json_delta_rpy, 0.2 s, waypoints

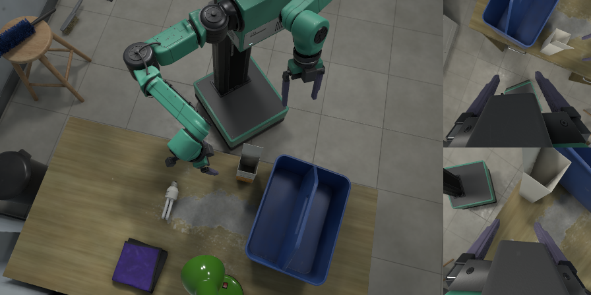R 402 -405 130, 10 29 -95, 96 -29 1, 77. L 412 -107 294, 32 -10 -94, -30 -96 0, 80. Camera 643 -511 1130, -25 15 -96, 52 86 0

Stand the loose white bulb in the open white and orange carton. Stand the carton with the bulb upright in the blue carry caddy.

{"right": {"position": {"x": -13.4, "y": -26.9, "z": -14.5}, "rotation": {"roll": -16.3, "pitch": 5.0, "yaw": 12.9}, "grip": 0.92}, "left": {"position": {"x": 6.4, "y": -35.5, "z": -34.5}, "rotation": {"roll": -2.4, "pitch": -7.7, "yaw": -6.4}}}
